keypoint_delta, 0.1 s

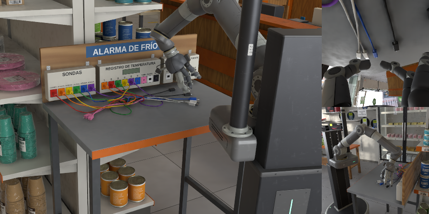R 157 634 1864, 50 86 -9, 23 -3 97, 22, tips 0 -24 157, 30 123 159, 0 22 160, -30 122 159. Camera 687, 2 36 93, 100 -4 0

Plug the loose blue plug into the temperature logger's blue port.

R508523496500501507497501498t500500500i500502498m500500500r500502498
